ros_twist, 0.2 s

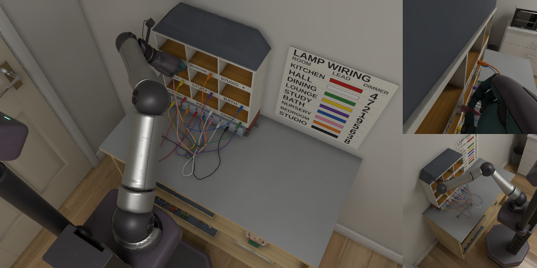R 647 231 303, 50 1 -87, 2 -100 0, 0, tips 17 35 106, 19 56 108, 6 45 63, -10 43 56, -23 42 50. Base. Camera -88 -370 1327, 43 30 -85, 51 -86 -5

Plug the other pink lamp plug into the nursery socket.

twist: {linear: {x: 0.018, y: 0.002, z: 0.003}, angular: {x: 0.00, y: 0.00, z: 0.00}}
gripper: {position: 0.000}
thumb: {thumb_x: 0.000, thumb_y: 0.000, thumb_z: 0.000}
index: {index_x: 0.000, index_y: 0.000, index_z: 0.000}
middle: {middle_x: 0.000, middle_y: 0.000, middle_z: 0.000}
ring: {ring_x: 0.000, ring_y: 0.000, ring_z: 0.000}
little: {little_x: 0.000, little_y: 0.000, little_z: 0.000}
cmd_vel: {linear: {x: 0.000, y: 0.000}, angular: {z: 0.00}}
